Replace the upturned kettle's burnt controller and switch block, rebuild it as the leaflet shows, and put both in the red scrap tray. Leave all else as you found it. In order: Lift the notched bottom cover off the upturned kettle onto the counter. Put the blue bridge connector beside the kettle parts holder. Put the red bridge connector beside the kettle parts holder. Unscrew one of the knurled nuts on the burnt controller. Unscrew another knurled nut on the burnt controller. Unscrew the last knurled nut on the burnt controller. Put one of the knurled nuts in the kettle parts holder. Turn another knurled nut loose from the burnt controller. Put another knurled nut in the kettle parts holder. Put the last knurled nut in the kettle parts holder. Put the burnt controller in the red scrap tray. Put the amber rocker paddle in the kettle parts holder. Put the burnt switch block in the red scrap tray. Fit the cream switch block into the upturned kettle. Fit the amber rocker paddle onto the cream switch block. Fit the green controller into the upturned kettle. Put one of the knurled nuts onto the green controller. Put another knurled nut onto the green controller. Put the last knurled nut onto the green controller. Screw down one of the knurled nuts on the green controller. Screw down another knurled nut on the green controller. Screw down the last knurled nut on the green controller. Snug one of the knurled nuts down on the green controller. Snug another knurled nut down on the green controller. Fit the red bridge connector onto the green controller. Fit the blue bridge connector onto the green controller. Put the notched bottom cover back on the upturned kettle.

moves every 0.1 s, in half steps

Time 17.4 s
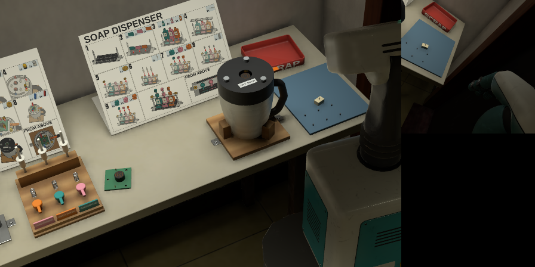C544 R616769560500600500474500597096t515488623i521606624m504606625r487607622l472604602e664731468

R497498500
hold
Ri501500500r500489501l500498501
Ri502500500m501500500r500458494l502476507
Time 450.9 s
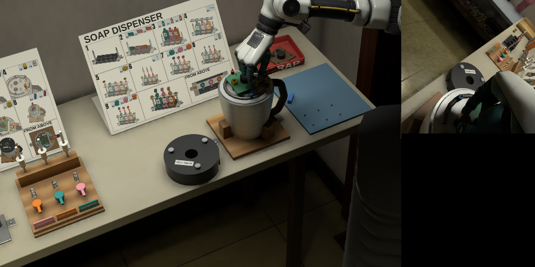C544 R509785592500600500425500434003t514533625i516558625m506544567r490541558l479540553e603747601

R499500499500528500500
R500500500500528500500
R499500501501528501500t506527489m500501498r499501499l500501499
R497500500501528499500
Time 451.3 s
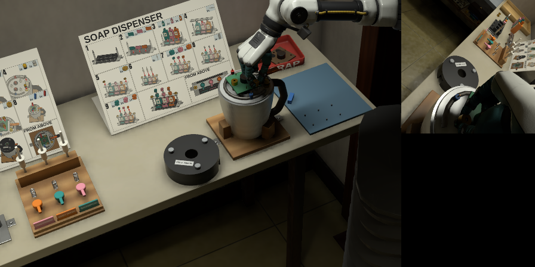C544 R509785592500600499413499450003t511534624i517558625m506544564r490542557l479540552e608744602

R497500500501530499500
R497500500501530499500t509527489m500500499r500501499l500501499
R499500501501528501500
R499500501501528501500
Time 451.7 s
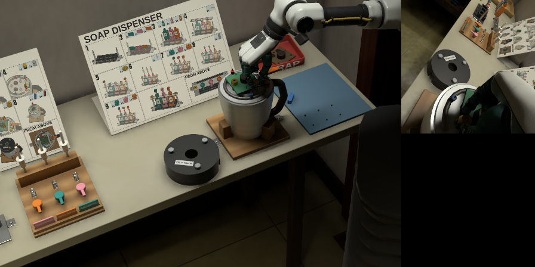C544 R509785592500600499405499467002t509534624i517557625m507545563r490543556l478542551e611745601

R499498501501528499500t512527489i503477490
R499498501501530499500
R497500503501530499500t515527489
R497500503503528500500
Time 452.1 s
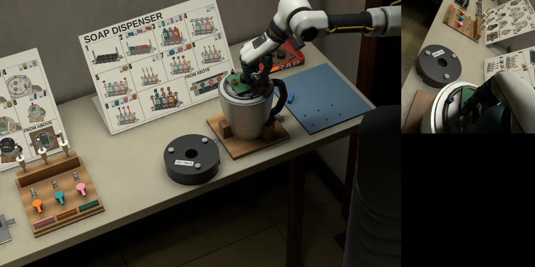C544 R509785591500600499401500487001t516535624i518557625m507545563r490543556l478542551e612748599

R499498504503518500500
Rt499518492i503478489
Rt494508496i503478489
Rt494509496
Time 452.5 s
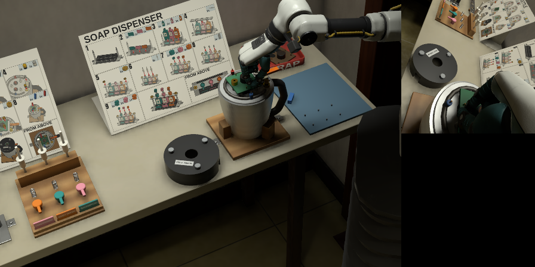C544 R508785591499600499400499492000t524550619i518553624m507545563r490543556l478542551e612751597

hold
Rt494506497i502482491m500500501r500500501l500500501
R504494507t492494502i500494497m500498503r500499504l500500503
R504490507t491481505i498508501m500499509r500497509l501498506
R506484506t490476505i497513501m500501508r500498505l501498507
